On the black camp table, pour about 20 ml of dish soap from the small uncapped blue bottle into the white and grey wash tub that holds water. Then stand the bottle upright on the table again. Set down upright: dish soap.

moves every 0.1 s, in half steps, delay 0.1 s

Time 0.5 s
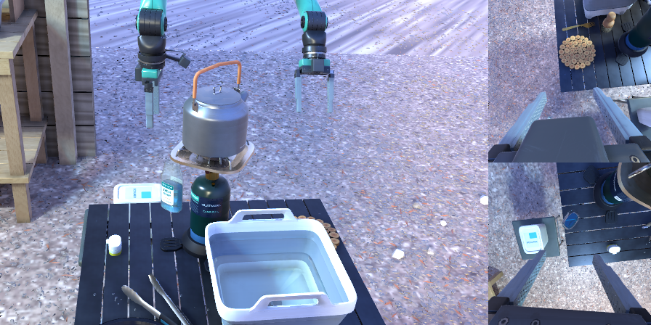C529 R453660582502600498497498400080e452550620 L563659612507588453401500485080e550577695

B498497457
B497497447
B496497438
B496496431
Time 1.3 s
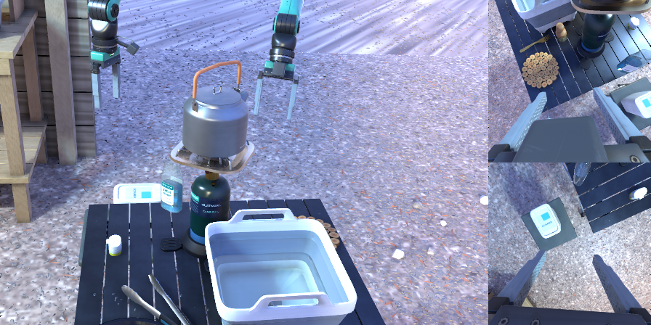C529 R416660608501600497462498408080e430549642 L530659597490588453402500520080e547577681

B495495416
B495495418
B495495422
B496496427
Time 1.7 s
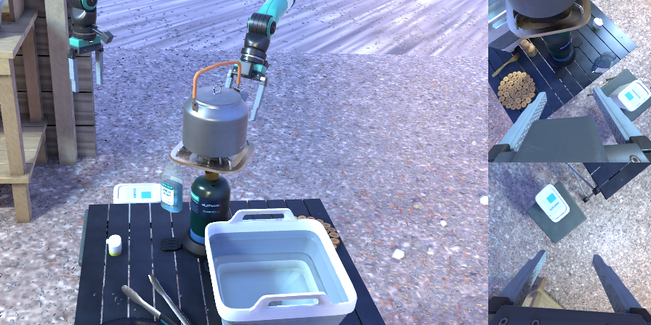C529 R400660629501600497443498418080e419549662 L508659595481588456408500540080e542577672

B496496433
B496497440
B497497449
B498498459
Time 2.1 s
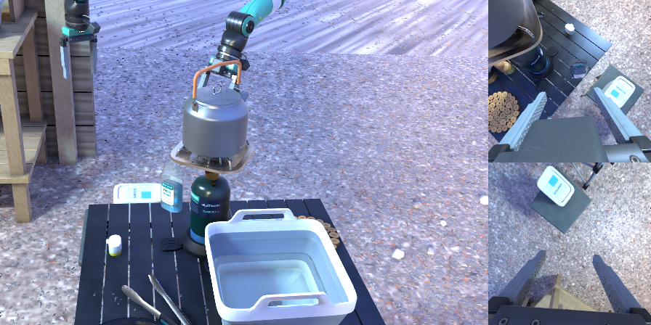C529 R388660654500600497427498432080e414549680 L487659597472588461419500559080e537577665

B499498470
B499499481
hold
hold
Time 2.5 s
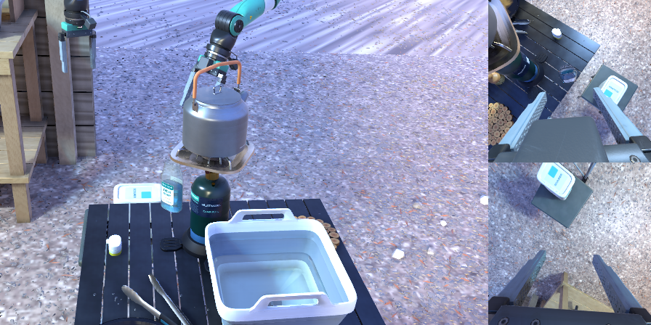C529 R385660663500600497422498437080e413549689 L479659599469588464424500565080e534577663

hold
hold
hold
R500502500 L500502500
R500510500e500510500 L500510500e500510500
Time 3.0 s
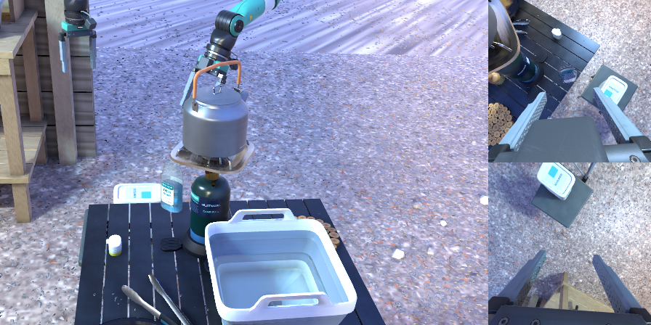C529 R385660663500600497422498438080e413549689 L479659599469588464424500565080e534577663

R500520500e498518499 L500520500e500520500
R500532500e496530498 L500532500e500534500
R500542500e502544501 L500542500e500542500
R500554500e516572514 L500552500e499548497
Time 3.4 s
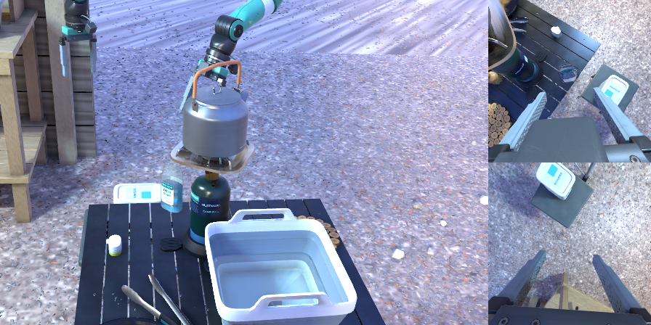C529 R385664663500600497422498438080e413553689 L479663599469588464424500565080e534580663

R500564500e530592526 L500562500e495550496
R500562500e523586521 L500560500e497552497
R500560500e511568509 L500558500e499552497
R496554498e500552500 L498552499e500552500
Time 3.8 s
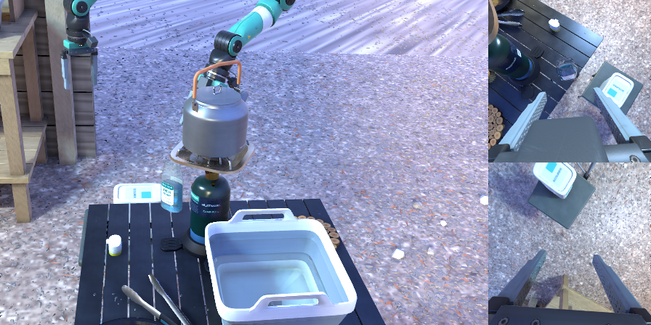C529 R386675663500600497422498438080e417567692 L479674599469588464424500565080e533589662

R498554499e496550498 L500552500e500552500
R498554499e500554500 L500554500e500552500
R498556499e502554501 L500554500e500552500
R500556500e502554501 L500554500e500552500
